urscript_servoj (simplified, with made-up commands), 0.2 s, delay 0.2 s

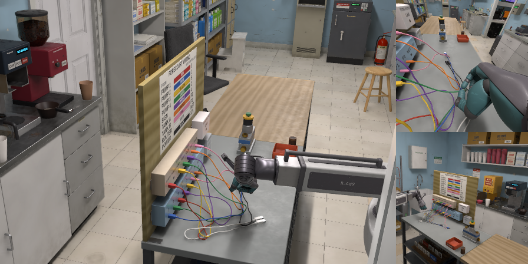R joints -14 94 53 -43 -98 139, 615 -10 131, 46 -18 -87, -48 -88 -7, 0, tips 18 38 104, 19 56 103, 6 36 86, -9 31 78, -18 32 70. Torso joints 628. Base. Camera 354 1509 1028, 24 -89 -40, -96 -27 2
servoj([-0.2465, 1.6409, 0.053, -0.7452, -1.7061, 2.4291])
rq_move(255)
set_thumb([0.018, 0.038, 0.104])
set_index([0.019, 0.056, 0.103])
set_middle([0.006, 0.036, 0.086])
set_ring([-0.009, 0.031, 0.078])
set_little([-0.018, 0.032, 0.070])
set_torso([0.628])
set_base([0.000, 0.000, 0.0000])

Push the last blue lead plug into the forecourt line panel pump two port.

servoj([-0.0621, 1.6126, 0.078, -0.7204, -1.7343, 2.4204])
set_thumb([0.018, 0.039, 0.104])
set_index([0.019, 0.057, 0.104])
set_middle([0.005, 0.037, 0.087])
set_little([-0.017, 0.032, 0.071])
